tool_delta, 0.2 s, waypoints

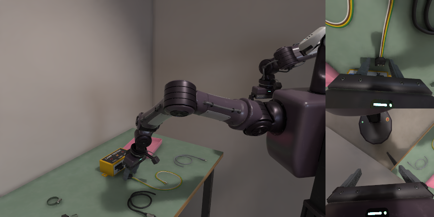R 459 361 1064, 0 100 0, -98 0 -19, 110. L -133 624 958, -29 94 17, -52 0 -86, 54. Camera 643, 1 31 95, 100 -2 0

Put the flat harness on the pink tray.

R500500500500500500500 L500501479500500500500
